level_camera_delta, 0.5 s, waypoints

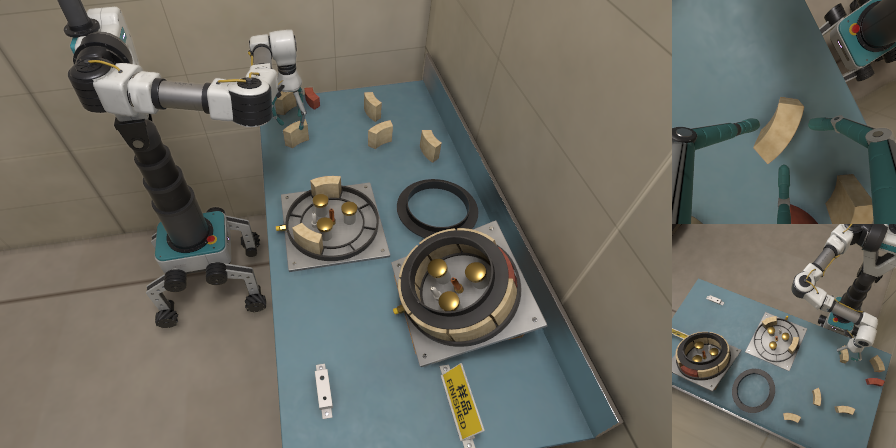R -186 997 1267, 0 100 0, -61 -1 80, 71, tips 0 -42 199, 36 21 199, -36 21 199. Base. Camera 1086, -3 78 62, 100 4 0

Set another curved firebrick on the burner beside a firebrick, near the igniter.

R499526499500500500491t500504500i496498500m504498500 B500500500
